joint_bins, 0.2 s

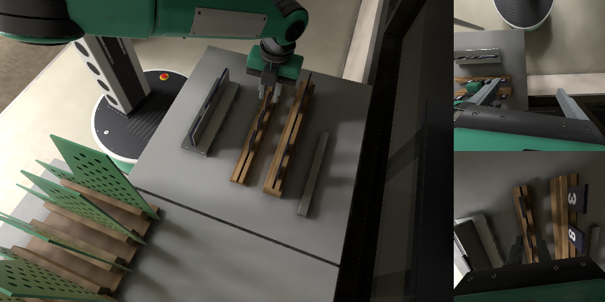R joints 107 15 -121 85 -70 66 -41, 628 -41 66, -1 0 -100, 98 22 -1, 24. L joints 97 35 -64 110 -73 115 -99, 482 139 318, 0 0 -100, 0 100 0, 110. Torso joints 505. Camera 808 -467 593, -30 39 -87, 83 56 -3

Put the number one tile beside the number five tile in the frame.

128 128 128 129 127 127 129 55 128 128 128 128 128 128 128 255 128
